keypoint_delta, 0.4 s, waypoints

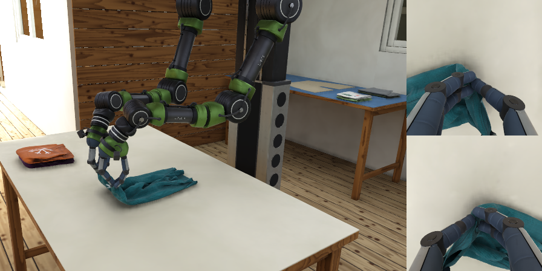R -348 516 1233, -1 100 -2, 35 2 94, 0, tips 0 -6 144, 12 6 147, -12 12 144. L -269 512 1118, -3 100 -2, -97 -3 -24, 0, tips 0 5 145, 12 -7 147, -12 -8 145. Base. Camera 609, 1 30 95, 100 -3 0

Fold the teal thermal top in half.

R519476515494499495493500496t500520488i500480490m500489495 L517478516493499494502501495t500476486i500522489m500516493 B500500500
